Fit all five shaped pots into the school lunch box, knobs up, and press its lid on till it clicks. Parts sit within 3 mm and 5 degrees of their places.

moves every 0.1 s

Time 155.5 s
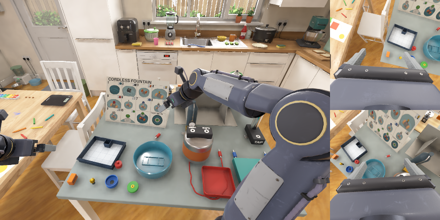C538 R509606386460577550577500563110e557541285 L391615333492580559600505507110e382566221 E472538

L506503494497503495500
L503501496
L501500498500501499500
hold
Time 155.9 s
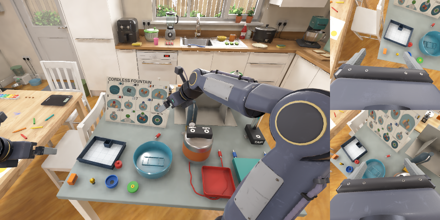C538 R509606386460577550577500563110e557541285 L392616332498582557600500504110e380568221 E472538

hold
hold
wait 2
L501499498
hold
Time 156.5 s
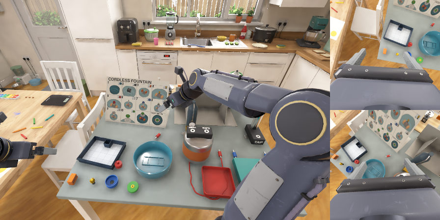C538 R509606386460577550577500563110e557541285 L392616331498582558600500504110e380568220 E472538

hold
L501499499
hold
L501499500500500500460
L504501506500501500460
L507505514500502500460
L511509524500503500500
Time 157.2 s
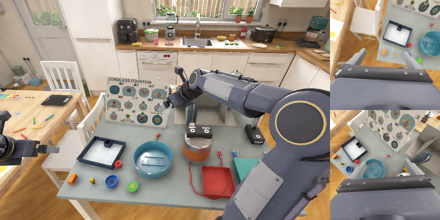C538 R509606386460577550577500563110e557541285 L394617335499582557600500502103e379569224 E472538

L515512532500504500460
L519515540500506500468
L522517545500507500500
L522517546500506501500
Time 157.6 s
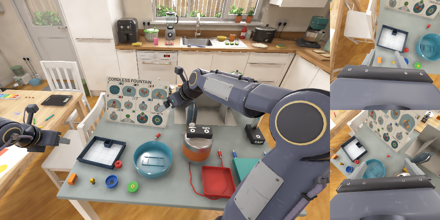C538 R509606386460577550577499563110e557541285 L402624352504582557600499494056e379576243 E472538

L521517545501506501500
L522517545501507500500
L521519545501506500500
L519525542501505500500
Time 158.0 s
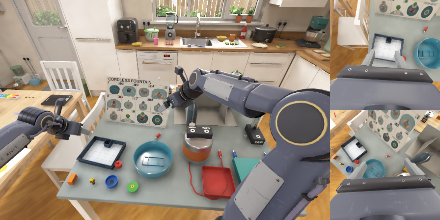C538 R509606386460577550577500563110e557541285 L411632372509582556599500484056e384586264 E472538

L517531538501505500500
L513538530501505500500
L511545524501504500500
L508548520501502500500
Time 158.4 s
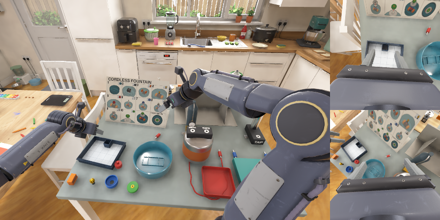C538 R509606386460577550577500563110e557541285 L418649387513582555597500477056e390599278 E472538

L506548517501502500500
L506544517
L506536517
L504525514500500500500
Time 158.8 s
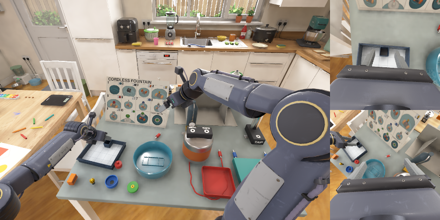C538 R509606386460577550577500563110e557541285 L421668395514582555597500475056e396611286 E472538

L503516511
L501506505
hold
hold
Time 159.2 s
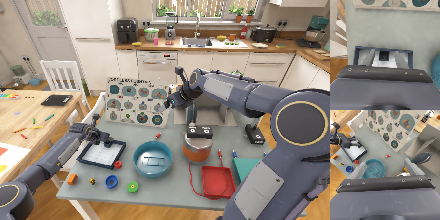C538 R509606386460577550577500563110e557541285 L422673398514582555597500475056e400615289 E472538

hold
L500499499
L500502499
L500508499
L499513499
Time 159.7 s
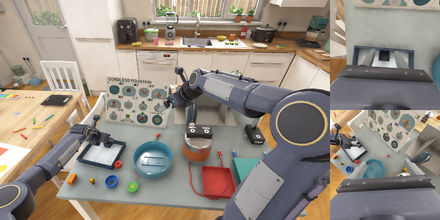C538 R509606386460577550577500563110e557541285 L422676398514582555597500475056e400616289 E472538

L499516499
L500515499
L500510499
L500505498
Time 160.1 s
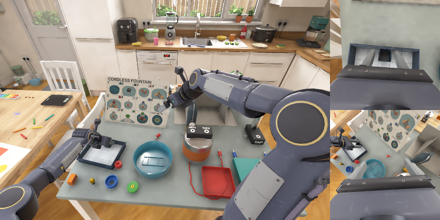C538 R509606386460577550577500563110e557541285 L421681398514582555597500475056e400620289 E472538

hold
hold
L500499499501501500472
hold
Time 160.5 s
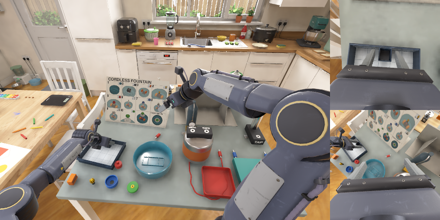C538 R509606386460577550577500563110e557541285 L421682398515582556597500474056e400620289 E472538

L500499499500500500500
hold
hold
hold
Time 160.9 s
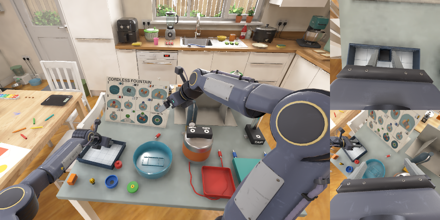C538 R509606386460577550577500563110e557541285 L421682398515582556597500474036e400620289 E472538

hold
hold
hold
L500499499500500500490
L500499498
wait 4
L500490499
L500479499
L500465498
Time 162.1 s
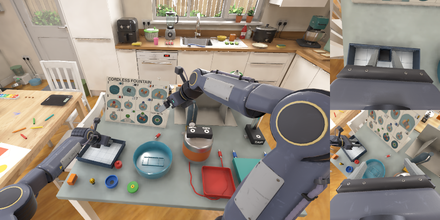C538 R509606386460577550577500563110e557541284 L421678398515582556597500475035e400618289 E472538

L499455497
L497449494500499500500
L495447490500498500500
L489450481500497500500
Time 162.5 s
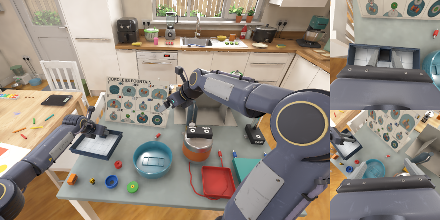C538 R509606386460577550577500563110e557541284 L420657396514582556597500476035e397606286 E472538

L483456471500495500500
L478462464500494500500
L475467459499494500500
L474469457499493500500e477477462
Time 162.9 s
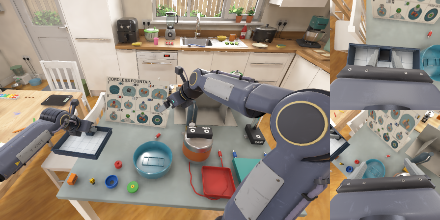C538 R509606386460577550577500563110e557541285 L411640382509582557599500484035e387592272 E472538

L475470458499493500500e481478461
L475470457500492500500
L475470457500492500500
L475469457499493500500
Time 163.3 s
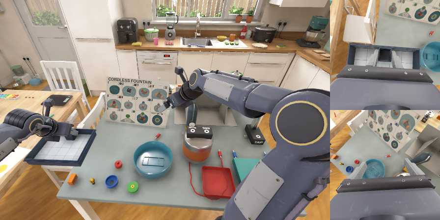C538 R509606386460577550577500563110e557541285 L400627364502581558600501496035e380581254 E472538

L474469457499493499500
L475470458500493499500
L474470458499493500500
L474469458499493500500
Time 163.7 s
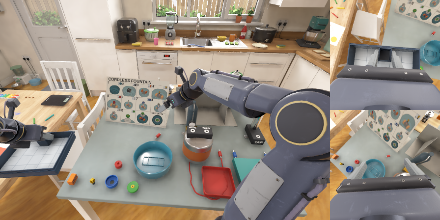C538 R509606386460577550577500563110e557541285 L389614346496582557600500507035e380571234 E472538

L476470459500493500500
L478473462500493500500
L480476467500494500500
L485481475500496500500e505494480
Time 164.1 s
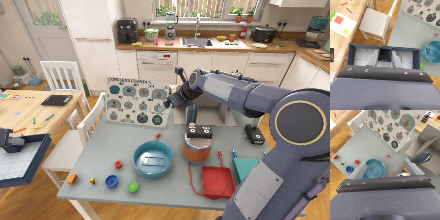C538 R509606386460577550577500563110e557541285 L379602330490582557599500517035e384564219 E472538

L490487483500497500500
L495494492
hold
hold
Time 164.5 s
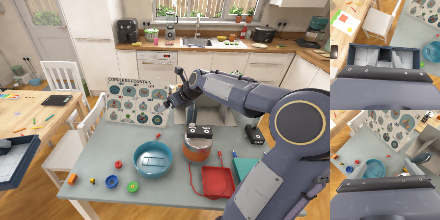C538 R509607386460577550577500563110e557541285 L376599325489582557598500519035e384563215 E472538

L501499499499500500500
hold
hold
hold
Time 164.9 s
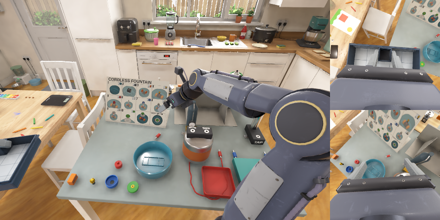C538 R509607386460577550577500563110e557541285 L376599325489582556598500519035e384563215 E472538

B498499501
B495497504
L501498498 B492495506
B488493509
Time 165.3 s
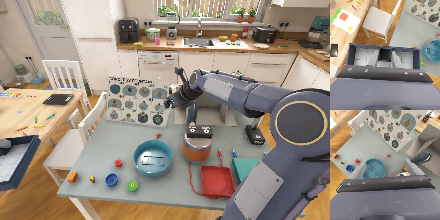C538 R509606386460577550577500563110e557541285 L376599325489582556598500519035e384563215 E472538

B485491511
B482489514
B478486516
B475485518
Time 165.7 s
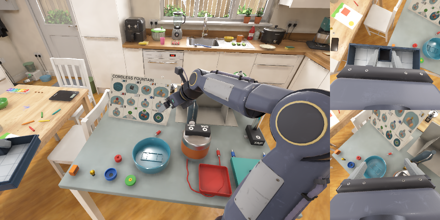C538 R509607386460577550577500563110e556541285 L376600325489582556598500519035e383563216 E472538

B472483520
B469481523
B466478526
B463477528
